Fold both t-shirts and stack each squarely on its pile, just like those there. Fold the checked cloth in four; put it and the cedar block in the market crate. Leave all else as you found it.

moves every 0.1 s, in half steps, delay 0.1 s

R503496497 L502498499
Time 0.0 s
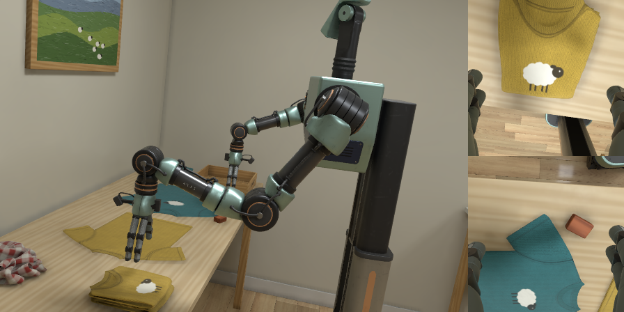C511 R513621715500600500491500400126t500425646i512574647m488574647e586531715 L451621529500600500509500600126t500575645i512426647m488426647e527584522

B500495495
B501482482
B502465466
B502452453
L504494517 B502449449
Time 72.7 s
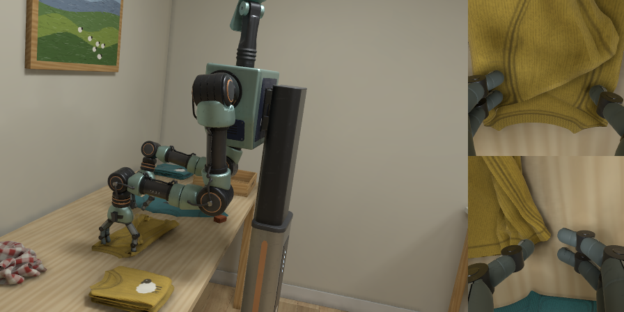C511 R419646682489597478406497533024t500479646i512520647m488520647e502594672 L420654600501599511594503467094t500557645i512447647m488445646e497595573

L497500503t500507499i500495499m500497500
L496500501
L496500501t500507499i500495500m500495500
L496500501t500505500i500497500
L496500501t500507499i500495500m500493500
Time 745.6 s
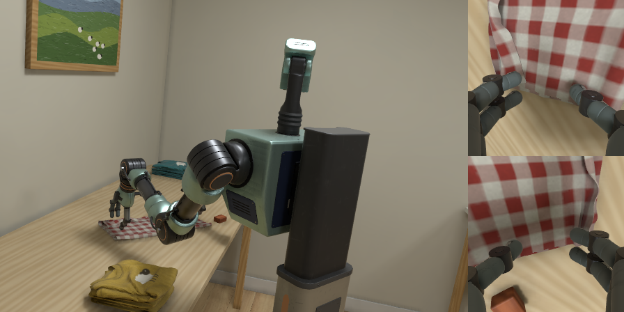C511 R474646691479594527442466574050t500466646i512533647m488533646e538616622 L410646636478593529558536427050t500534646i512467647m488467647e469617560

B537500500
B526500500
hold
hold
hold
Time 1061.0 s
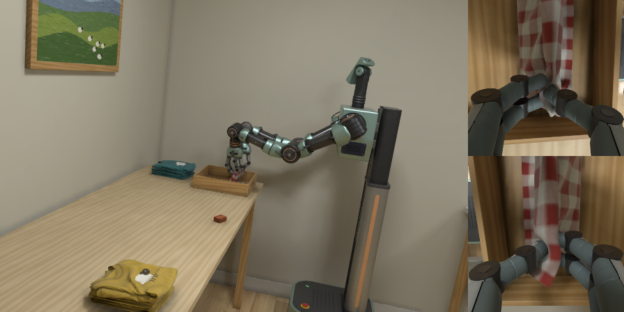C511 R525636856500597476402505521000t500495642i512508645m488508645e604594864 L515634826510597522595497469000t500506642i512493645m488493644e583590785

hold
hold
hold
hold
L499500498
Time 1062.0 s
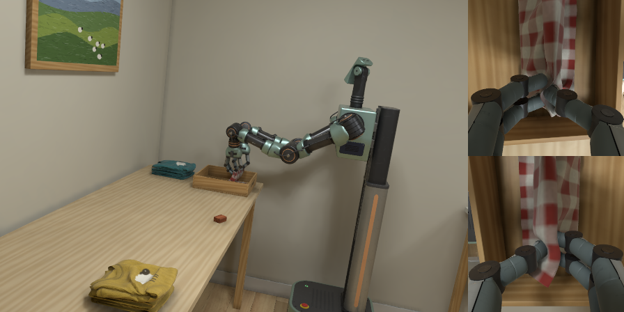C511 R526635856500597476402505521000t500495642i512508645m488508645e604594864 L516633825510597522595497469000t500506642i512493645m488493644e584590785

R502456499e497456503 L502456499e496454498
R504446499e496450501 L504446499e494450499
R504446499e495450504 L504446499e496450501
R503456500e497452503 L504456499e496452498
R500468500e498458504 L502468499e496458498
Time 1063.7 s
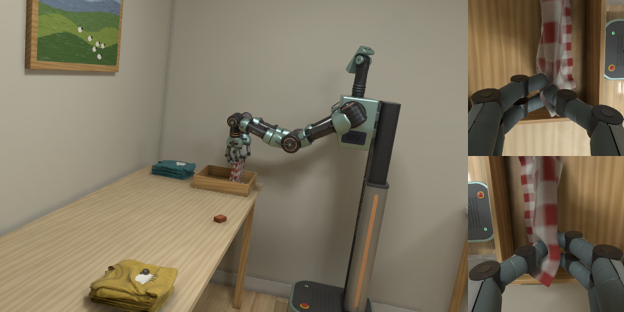C511 R525622856499597477402504521000t500495642i512508645m488508645e604581864 L515620826508597522595499469000t500506642i512493645m488493644e584577785

R485508504502500509500 L487504503502498509500
R483510504503500510500 L486506501503498510500
R483510504502500512500 L484506503502498512500
R483510504502500512500 L484508503502498512500
R484510505502500512500 L485508504502500512500
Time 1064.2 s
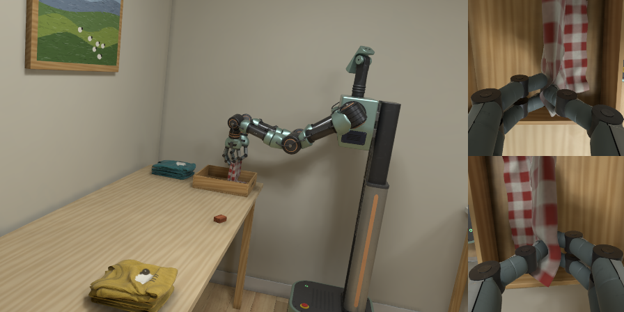C511 R520625857489597478402494521000t500495642i512508645m488509645e605582864 L510622827499597524595508471000t500506642i512493645m488493644e585579785

R485512504502500512500 L487512503503500510500
R487514503503500510500 L484512503503500510500
R487514503503500510500 L484514503502500509500
R487512503502500509500 L486514501500502510500
R487514503502500509500 L487516503502502512500
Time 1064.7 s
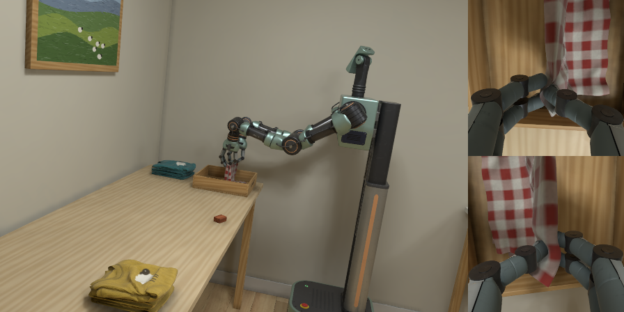C511 R515629858481596480403485520000t500495642i512508645m488509645e606583864 L506625828491596526594517472000t500506642i512493645m488493644e585579784

R485514504502500509500 L487518503503502510500
R490516503502500509500 L488518502502500509500
R491514502502500509500m500483492 L488514502501500507500
R493512501501500507500 L491514502501502507500
R496508501499500506500 L493508501
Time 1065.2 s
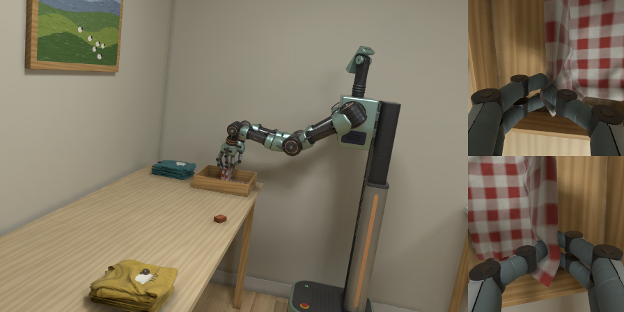C511 R511633859474595482405478520000t500495642i512508645m488508645e606583865 L502630829484595527593524471000t500506642i512493645m488493644e586580784

R498504501t500518490i500485493 L499506498501500504500
R502500499501500502500 L500500500
R503498500
hold
R503498500
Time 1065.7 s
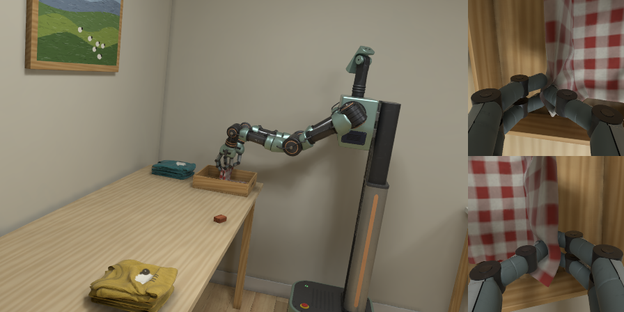C511 R510634860472594482405476520000t500495642i512508645m488509645e606584865 L500632829482594528592527471000t500506642i512493645m488493644e586580784

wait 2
R502500499500500503500 L502500499
R500502500 L500502500500500503500
R496506501501500504500 L496506501501500504500
R493508503502502509500 L493510501501502507500
R491512502503502510500 L490514500503502510500
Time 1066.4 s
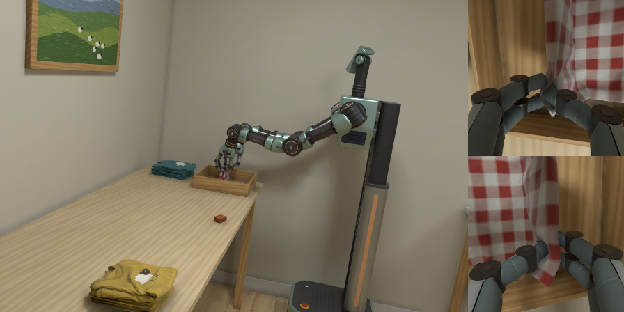C511 R509635860471594482405474520000t500495642i512508645m488509645e607584865 L500633829480594528591528471000t500506642i512493645m488493644e586580784

R490514500502500512500 L490516500502500512500
R488514502502500512500 L488518502502500512500
R488516504502500512500 L487518503502502512500
R487516503502500512500 L487518503502502512500
R488516502502500512500 L488518502503500513500
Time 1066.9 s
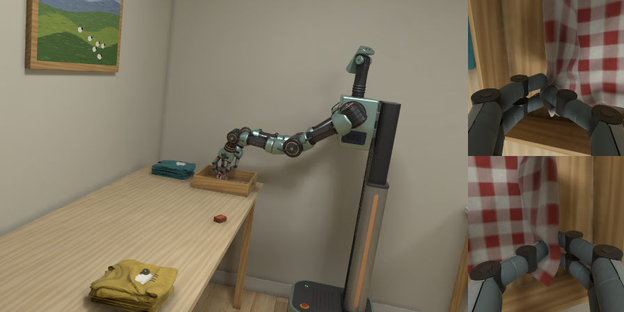C511 R505640861461591484409464520000t500495642i512508645m488509645e608586865 L495638830471591530588538470000t500506642i512493645m488493644e587582783

R490514503502500512500 L488518502503500513500
R490514503503500513500 L488518502502500512500
R488514502503500513500 L487516503502500512500
R488518502502500512500i500484492 L488518502502502512500
R490516503503500510500 L488518502503502510500
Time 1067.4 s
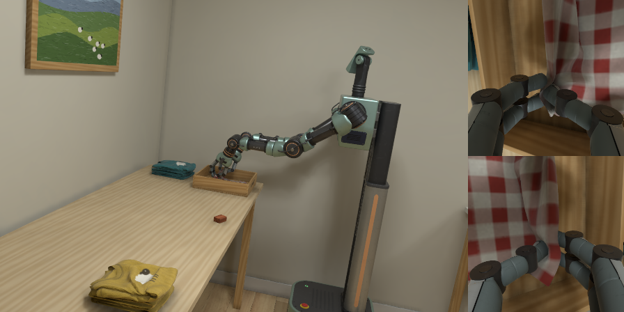C511 R502644861452587486413455519000t500495642i512508645m488509645e609587865 L492643831463587531584546471000t500506642i512493645m488493644e587583783

R490514503503500510500 L488518502504500512500
R491512502502500512500 L490516500502500512500
R493510503500502510500 L494514499500500510500
R496508501501502507500 L494508499501500507500
R496504501502500506500 L497508500502500506500
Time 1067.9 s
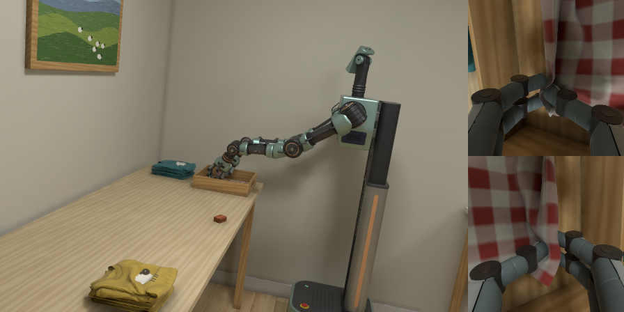C511 R498649862444582488417447519000t500495642i512508645m488509646e610588865 L488648832455583534578555471000t500506642i512493645m488493644e587582782

R500502500
hold
hold
hold
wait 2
R503496500 L502496499t500482490
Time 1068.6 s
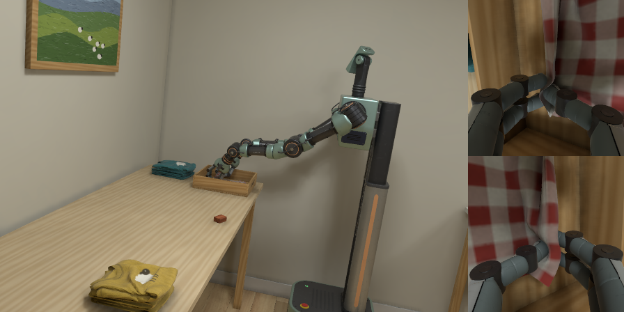C511 R498649862443581488418445518000t500495642i512508645m488509646e610588865 L487649832453582534577556471000t500506642i512493645m488493644e586582782

R500494500t500512494i500489495m500488494 L502494499t500488493i500511494m500510495
R498492501t500499500i500499499m500498498 L500492500t500501500i500500499m500499500
R498490501t500488503i500507501m500507501 L500492500t500511503i500491501m500491502
R498490501t500486503i500509501m500508501 L498490501498500501500t500513503i500490501m500490502
R496488501t500487503m500508501 L497490500t500511503i500491502m500491502
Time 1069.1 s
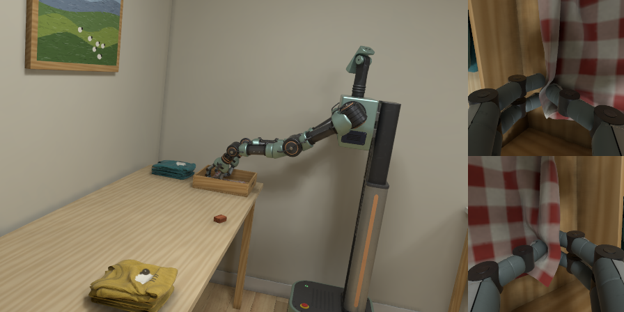C511 R497648862443581488418445518006t500489644i512512645m488512646e609587865 L486648832453582534577556471006t500511644i512489645m488489645e586581782

R494490502501500502500t500495501i500504501m500504501 L496490501500500503500t500505501i500496501m500496501
R494492502 L497492500t500501500
R494496502501500504500t500501500 L498494501501500504500
R494496502 L497496500501500504500
R494498502501500504500 L500498500501500504500
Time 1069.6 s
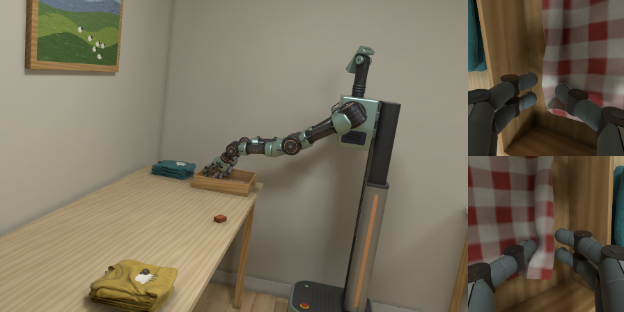C511 R494647863441580489419444518019t500481645i512518647m488518647e607585866 L484647833451580534576558471018t500518645i512483647m488483647e584579782

R491496502501500507500 L499496498502500506500
R493500501501498507500 L500498500501500507500
R494498502501500507500 L499498498501500507500
R494498502502500506500 L498498501502500506500
R494498502502500506500 L497498500502500506500
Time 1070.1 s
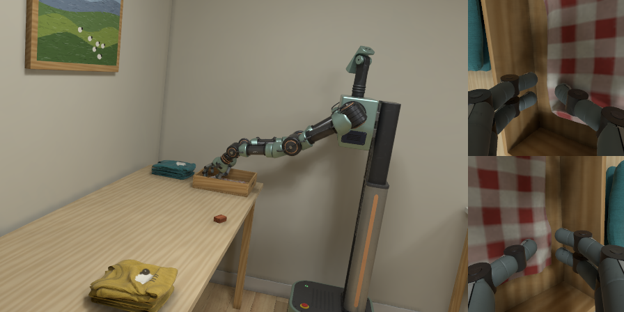C511 R492647864437577489422439517019t500482645i512518647m488518647e606584867 L483647833447577535573562472018t500518645i512483647m488483647e585580782

R491496502502500506500 L497496500502500506500
R493496501501500504500 L499498498501500504500
R493496501499500506500 L500498500501500504500
R494498502499500506500 L498496501499500506500
R494498502501500504500 L500496500501500504500
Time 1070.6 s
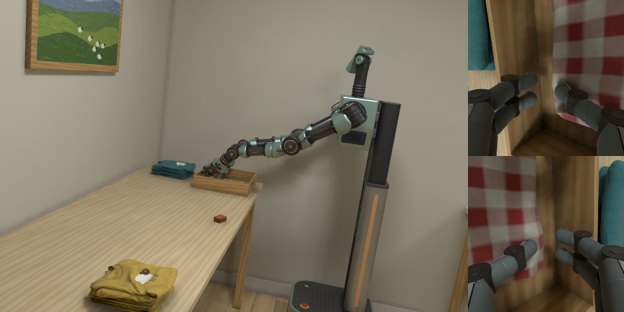C511 R488648864434574490425435516019t500482645i512518647m488518647e604581868 L481648833444574536570566472018t500518645i512483647m488483647e584579782

R496496501503500503500 L500494500501500504500
R500496500 L500496497
R502494499500500503500
hold
hold
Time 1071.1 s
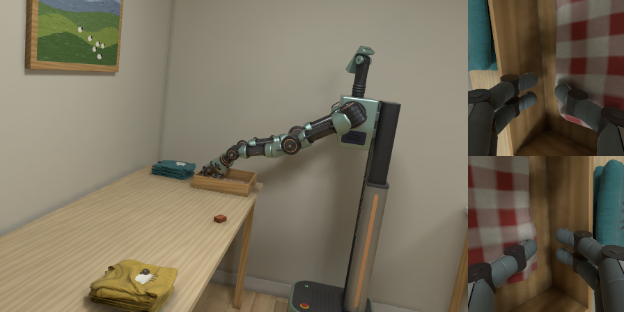C511 R487647865432573491427434516019t500482645i512518647m488518647e602578868 L480647833442573536569567473018t500518645i512483647m488483647e584579782

hold
L504496499
hold
R507496499
hold
hold
